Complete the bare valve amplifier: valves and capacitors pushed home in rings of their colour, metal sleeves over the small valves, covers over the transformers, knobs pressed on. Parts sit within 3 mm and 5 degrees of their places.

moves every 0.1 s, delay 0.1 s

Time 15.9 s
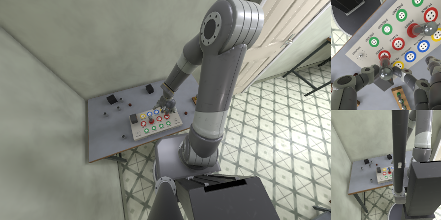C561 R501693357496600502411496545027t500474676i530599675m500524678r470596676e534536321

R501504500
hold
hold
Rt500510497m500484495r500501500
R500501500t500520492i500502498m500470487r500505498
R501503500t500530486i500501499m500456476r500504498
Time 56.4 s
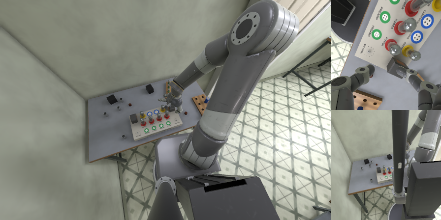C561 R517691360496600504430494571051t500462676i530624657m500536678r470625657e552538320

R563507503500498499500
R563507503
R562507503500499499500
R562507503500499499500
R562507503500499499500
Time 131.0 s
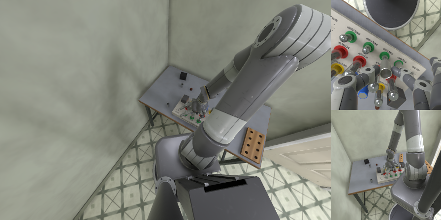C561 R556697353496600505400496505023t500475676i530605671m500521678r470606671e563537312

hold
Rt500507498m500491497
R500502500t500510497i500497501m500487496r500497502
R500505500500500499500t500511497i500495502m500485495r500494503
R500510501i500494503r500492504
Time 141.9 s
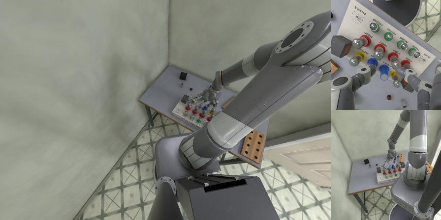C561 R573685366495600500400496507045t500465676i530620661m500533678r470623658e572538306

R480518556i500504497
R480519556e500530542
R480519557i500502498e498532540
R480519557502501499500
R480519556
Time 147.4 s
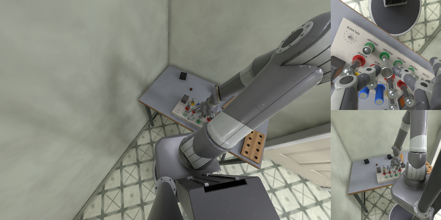C561 R570695345495600500400495505023t500477676i530605671m500523678r470605671e571536302

Re499500503
hold
hold
R501500501t500506498m500490497r500499500
R502502502t500509497i500496502m500486496r500496502
R502508501i500493504m500485495r500494503
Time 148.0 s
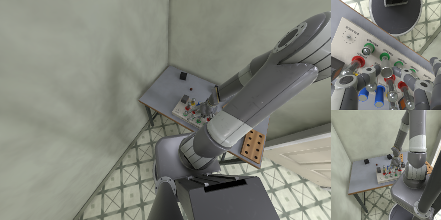C561 R570697345495600500400495505023t500477676i530605671m500523678r470605671e572538305

R500514500t500510496i500493504r500493504
R500517500i500494503r500494503
R500517500i500495502r500495502
R500516500
R500516500
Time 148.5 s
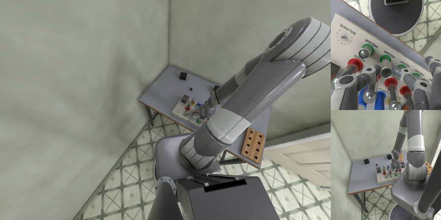C561 R570706345495600500400495505021t500478675i530596675m500522678r470596675e575543312

R500514500
R500510500
R500507500
R500505500
hold
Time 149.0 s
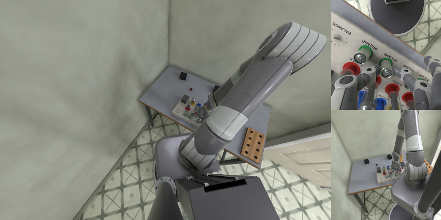C561 R570712345495600500400495505021t500478675i530595676m500522678r470595676e575547319

hold
R500500500t500507498m500489497r500499501
Rt500502499m500496499r500500501
Rt500499500m500501500r500500499
R500498500t500498500m500502500r500500499
R500494500t500497500m500503500
R500488500t500496500m500504500r500501500
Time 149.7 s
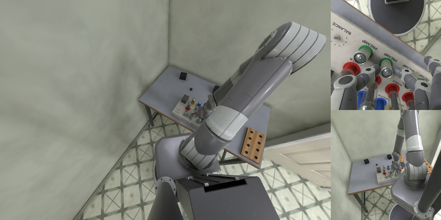C561 R570711345495600500400495505026t500476676i530595676m500525678r470595675e575547319

R500479500t500491500i500514493m500508500r500515493
R500472500i500520489m500506500r500517491
R500473499i500517490r500521488
R500478499i500516489r500517488
R500488500t500498500i500512491r500512491
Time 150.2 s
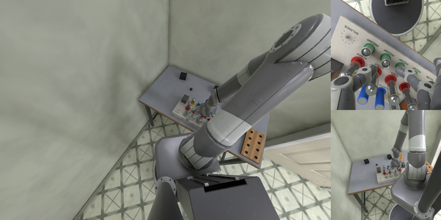C561 R570699345496600500400496505041t500467676i530613666m500532678r470615665e573539308

Ri500509493r500506495
R499500501i500504496
Ri500502498
R500500500r500502498
hold
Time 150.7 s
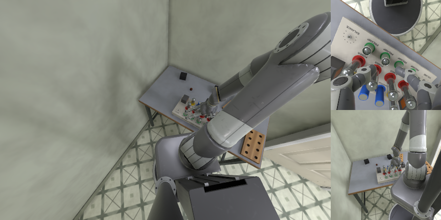C561 R570697345495600500400495505043t500466676i530624658m500532678r470624658e572538305

R501493501t500491500m500509500
R502481504500501500500t500484500m500516500
R511478515501502500500
R525485534501504500500
R535495549500505500500
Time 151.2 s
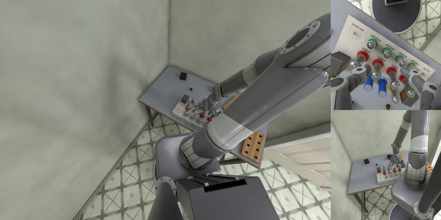C561 R574690351496600501400496507069t500453676i530625657m500546678r470625657e571535300

R537505554500506500500
R536511553501506500500
R535513552502505499500
R536515552502505499500
R536516552501506499500
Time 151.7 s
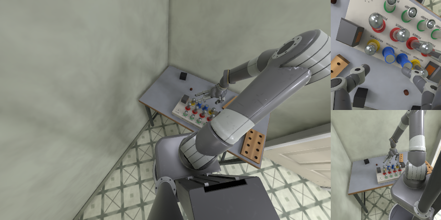C561 R594694379495600502402495518074t500450676i530625657m500547678r470625657e584548312

R536517552501506499500
R536516552502505499500
R536516551502505499500
R535517551502506498500
R533517547502505498500
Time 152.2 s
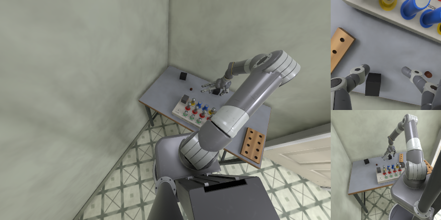C561 R615703408496600504404495528074t500450676i530625657m500547678r470625657e593571329

R529516542502504499500
R526515538502504499500
R520515529502503498500
R513515519502502498500
R506510510
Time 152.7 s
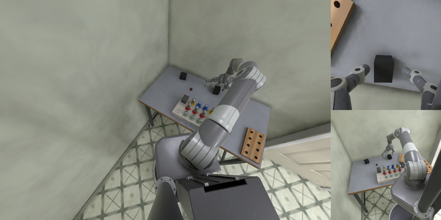C561 R629711427497600505407495535074t500450676i530625657m500547678r470625657e593598342

hold
hold
hold
R501507500t500505500m500495500
R501514500
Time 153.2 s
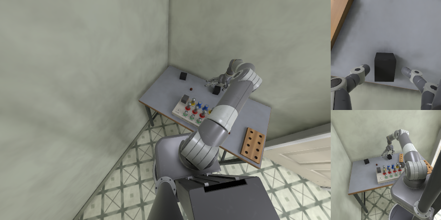C561 R630713429498600506407496536074t500450676i530625657m500547678r470625657e593602344

R499518500t500505500m500495500
R499516501t500505500m500495500
R500512500t500505500m500495500
R501507500t500505500m500495500
Rt500505500m500495500
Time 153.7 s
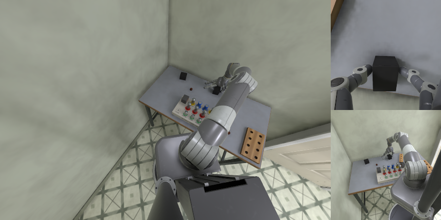C561 R630721429498600506407496536060t500457676i530625657m500540678r470625657e593608345

R500501499t500505500m500495500
Rt500505500m500495500
Rt500504499i500499501m500493498r500499501
Rt500513497i500494505m500478494r500494505
R499498500t500522494i500493506m500466488r500493506
R496488499t500524493i500492506m500464487r500493506
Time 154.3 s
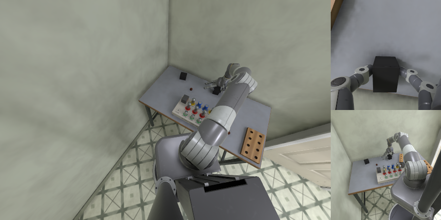C561 R630722429498600507407496536052t500461676i530623658m500536678r470624658e593608345

R491477496500501500500t500526492i500492506m500463487r500492506
R479471491500502500500i500492506r500492506
R466472486500502500500t500525493i500492505r500492506e496452489
R457473483500503500500i500492505r500492505e492450487
R451474480499503500500i500492505r500492505
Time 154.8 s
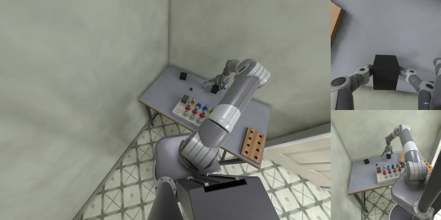C561 R618710425498600507408496538050t500462675i530610668m500535677r470611668e592591341

R447475478499503501500i500492505r500493504
R445476478499504501500i500492505r500493504
R444477477499504501500i500493504r500494503
R444479477499503500500
R444479478499503500500r500496502
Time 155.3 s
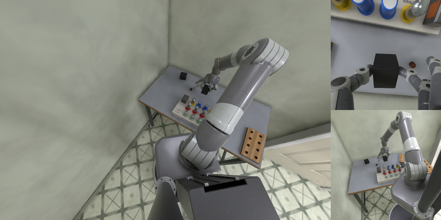C561 R588696413499600507411496545050t500462675i530599675m500535677r470600674e580564335

R444480478499504501500
R444481477500504501500i500499500r500496501
R443483477500504501500
R444488478499504501500
R446497479499503500500i500498501r500499500
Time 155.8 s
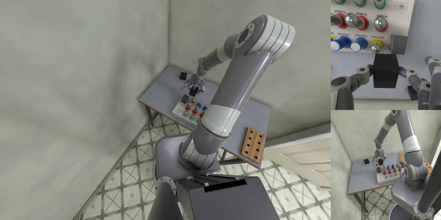C561 R557686400499600508414495552050t500462675i530597676m500535677r470595676e562547328

R460507484499502500500
R480517491499501501500
R495517497
R500509500
hold
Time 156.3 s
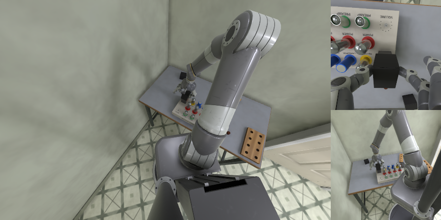C561 R542692394499600506416496554050t500462675i530595677m500535677r470594676e553545329

hold
hold
R500497500503500498500
R500493499505500497500
R499490498507500495500
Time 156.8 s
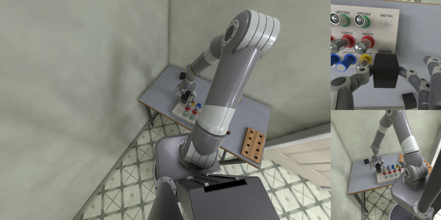C561 R542691394501600509416496554050t500462675i530595677m500535677r470594676e552544329

R499491499509499494500
R499499499507499496500
R499506499504500498500
hold
R500501500
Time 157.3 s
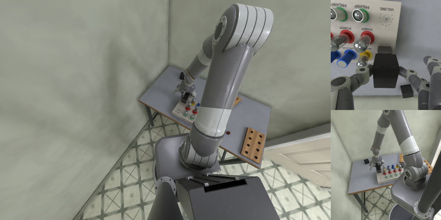C561 R542690394507598520415495553050t500462675i530595677m500535677r470594676e543540326

hold
R500500500500500499500
hold
hold
R501501500
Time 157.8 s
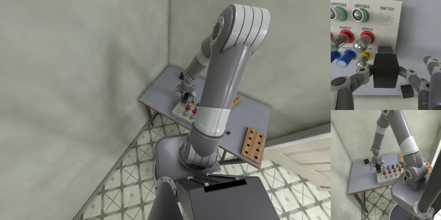C561 R542691394508598520415496553050t500462675i530595677m500535677r470594676e542540326

R501504500501499500500
R500512501
R500518500
R500521500
R500520500
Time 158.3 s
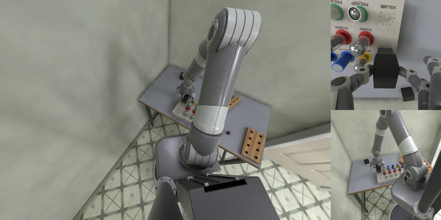C561 R542697394508598521415496552050t500462675i530595677m500535677r470594676e541543330

R500519500
R500517500
R500513500
R500510500
R500507500
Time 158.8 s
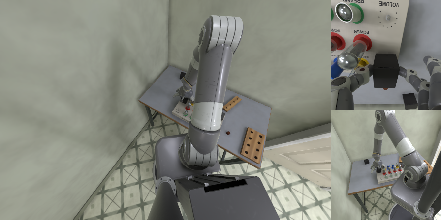C561 R542706394508598521415496553050t500462675i530595677m500535677r470594676e538549338

R500505500
hold
R501501501
hold
hold
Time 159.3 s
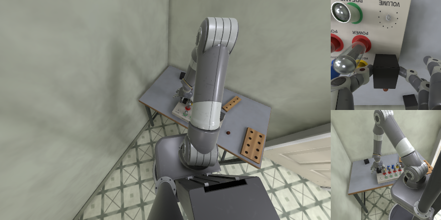C561 R542708395508597521415496553050t500462675i530595677m500535677r470594676e536550340

Rt500519495m500472492
R501500501t500506499m500490498
Rt500499500m500501500
R501499501t500498500m500502500
R501494500t500497500m500502500
R500487500t500496500m500503500
R499478499t500490500i500515492m500509500r500514493
R500472499t500492500i500522487r500517491
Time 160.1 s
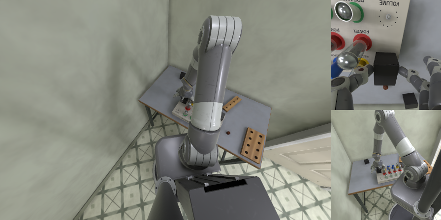C561 R542705395508597521415496552057t500459675i530595677m500539678r470594676e537548337

R500473500499500500500i500522486m500506500r500521488
R500478500i500515489r500515490
R500488500i500510492r500512491
Ri500507494r500509493
hold
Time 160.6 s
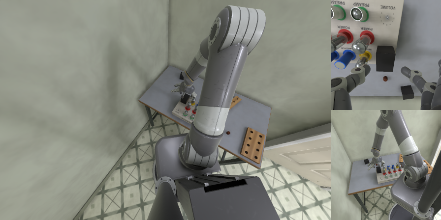C561 R542693394508597521415496553072t500451675i530618662m500546678r470616663e542541328

Rr500504497
R500500502t500496500i500501499m500504500
R501502512501499500500t500492500m500509500
R502505526501498499500m500508500
R503508541502497499500e508519522
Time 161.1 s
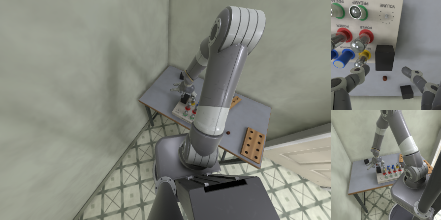C561 R543693397508597521415496552078t500449675i530624657m500550678r470625657e542542330

R504510553503495498500e510525527
R505511558503495498500e508529529
R504511561504495499500
R504511561505495499500
R505511560505495498500
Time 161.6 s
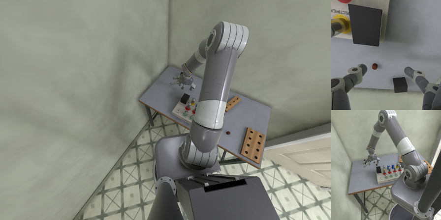C561 R545699425509596525411496545087t500444675i530624657m500555678r470625657e547557344

R505511560504494498500
R504511561504494499500
R504512560505495499500
R504512557505495499500
R503511552505496499500
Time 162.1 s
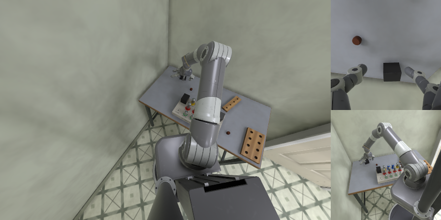C561 R548705459508594532407496535088t500444675i530624657m500555678r470625657e551581358

R503511546505496499500
R503511538504496499500
R502512528
R500511517502499499500
R500506507502499499500
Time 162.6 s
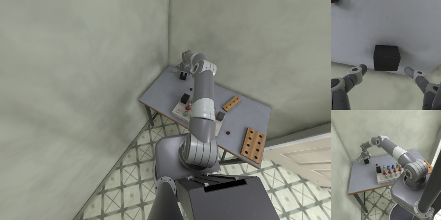C561 R550712482507593537404496529088t500444675i530624657m500555678r470625657e548608366

hold
hold
hold
R500507501t500506500m500495500
R500513501
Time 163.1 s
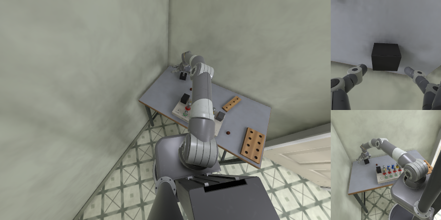C561 R550713483508592538404496528088t500444675i530624657m500555678r470625657e547610366

R500518500m500495500
R500517500t500505500m500495500
R500513500t500505500m500495500
R500507501t500505500m500495500
R500503500t500505500m500495500
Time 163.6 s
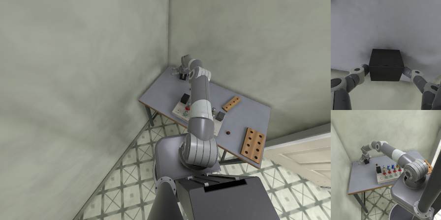C561 R550721484508592538404496528074t500450675i530624657m500548678r470625657e546618367

Rt500505500m500495500
Rt500499500m500495500
Rt500508499i500498502m500487498r500498501
Rt500517497i500494505m500473494r500495504
R500498500t500527494i500493506m500463489r500493506
R500487499i500492506r500492506
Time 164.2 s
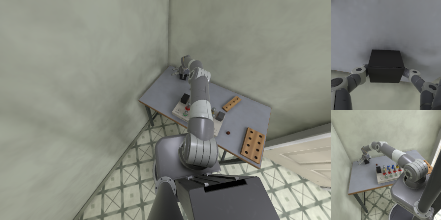C561 R550722484508592538404496528065t500454675i530621660m500542678r470621659e546618367

R501475497500501501500t500527494i500492506m500463489r500492506
R506467488500505501500i500492506m500462489r500492506
R511466477500509500500i500492505r500492505
R515467469500512500500i500492505r500492505
R521473459499517500500i500492505r500492505
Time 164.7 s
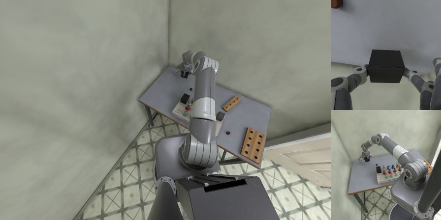C561 R553708477511592538407496537064t500455675i530609669m500542678r470609668e549600364

R525479451499520500500i500492505r500492505e498447481
R526483447499522500500i500492505r500492505
R528486445499522500500i500493504r500493504
R528489445499522500500
R527491445498523500500
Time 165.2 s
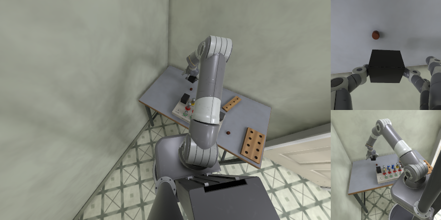C561 R568697449524592532428494570064t500455675i530598675m500542678r470599675e547570354

R528490445498524499500
R527490446499523499500
R527491446499523500500
R528491446498523500500
R528491446498523500500
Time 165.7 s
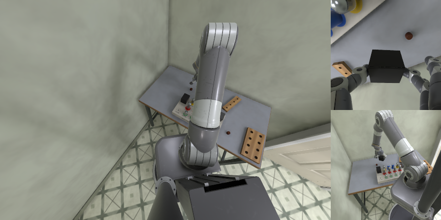C561 R581692421534592520461494592064t500455675i530597676m500542678r470597676e541555343

R528491445499523500500
R529490445499523499500
R529491446498523499500
R528492446498523500500
R529493446499523500500
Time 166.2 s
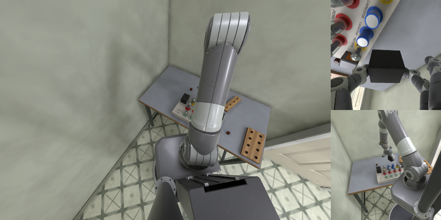C561 R597687390539592503504495600064t500455675i530597676m500542678r470597676e540546334

R530494445499523500500e513491487
R528499447499522500500
R527507450499520500500
R521515461499516500500
R511520479499509500500
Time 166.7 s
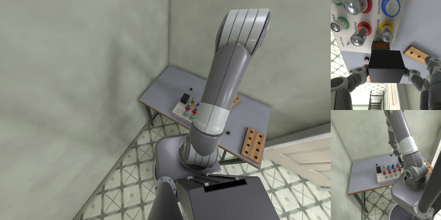C561 R613688357536592485548496588064t500455675i530597676m500542678r470597676e546542329

R503519494500503499500
R500510499500501499500
hold
hold
hold
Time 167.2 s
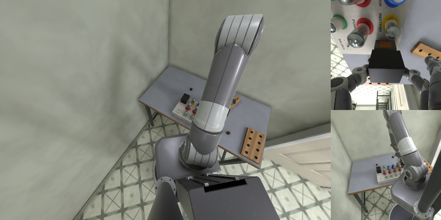C561 R615694353535592483553496585064t500455675i530597676m500542678r470597676e549547333

R500500500
R500501499
R500507499
R500514500
R500519500
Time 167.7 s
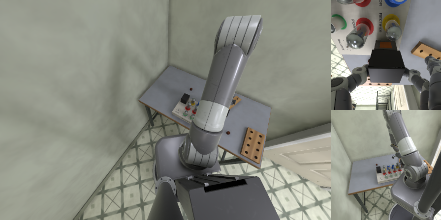C561 R615696353535592483553496585064t500455675i530597676m500542678r470597676e549548334

R500520500
R500519500
R500517500
R499513500
R499509500
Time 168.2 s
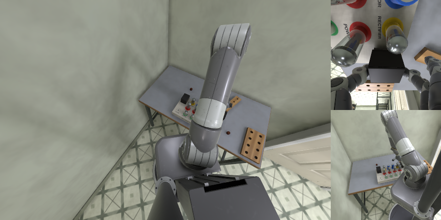C561 R615707353535592482553496585064t500455675i530597676m500542678r470597676e550555342

R500507500
R500505500
R500502500
hold
R500501500
hold
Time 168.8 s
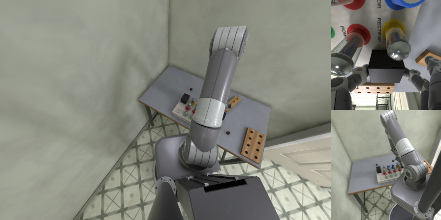C561 R615709353535592483553496585064t500455675i530597676m500543678r470597676e551558344

Rt500520496m500471493
Rt500507499m500490499
R500500500t500499500m500501500
Rt500498500m500502500
R500499500t500497500m500502500
R500494500t500496500m500503500
R500488500t500490500i500513492m500510500r500513492
R500479500i500517490m500509500r500516490
R500472499t500494500i500516490m500506500r500516490
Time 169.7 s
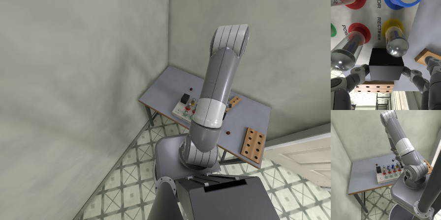C561 R615707353535592483552496585075t500450675i530599675m500548678r470599675e550556342

R500472499i500516489r500516489
R500478500i500512491r500512490
R500488500i500509492r500509493
hold
R500500500r500505496
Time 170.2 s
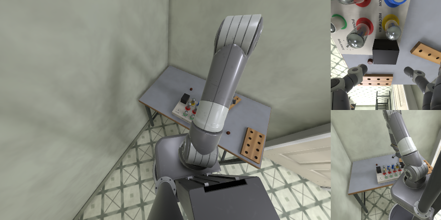C561 R615694353535592483552495585086t500444675i530622659m500554678r470621661e548547334

Ri500502498r500503497
R501501499500500501500t500505500m500496500
R506505491502503503500t500513500m500488500
R512509481504508506500m500488500
R517513472506512508500t500512500m500488500e538500485
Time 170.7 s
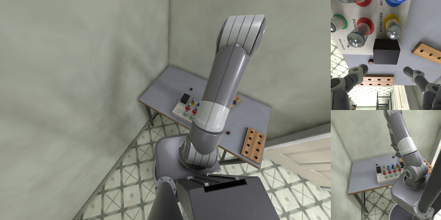C561 R616695352533593483554496584079t500448675i530624657m500550678r470624657e551547333

R520516467508513510500t500512500m500488500e543501481
R520518465509514510500t500502500m500497500e546503477
R520519465509514509500t500509499i500497503m500486497r500496504e547505474
R519519466509513508500t500505500i500501500m500495500r500501500e547507471
R518524469510512507500t500504500e549512470
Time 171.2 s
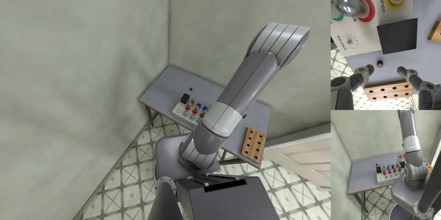C561 R625704334514599491574496567052t500461676i530624657m500536678r470624657e574549323

R517533471509511507500t500504500i500500501m500495500r500501499e552521470
R513535478507509505500t500512497i500495505m500482495r500496503e545524476
R506529489t500501500i500499500m500501500r500501499
R501518497t500498501i500501499r500503497
R499508501r500505496
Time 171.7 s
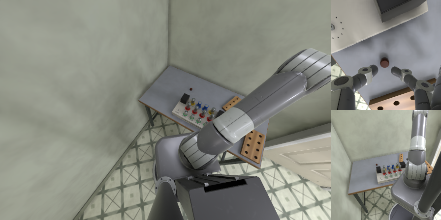C561 R632721322504600502585496553027t500471674i530621660m500521675r470619662e596559311

Rr500505496
hold
Rr500501499
R500502500t500505500m500496500r500501499
R500506499
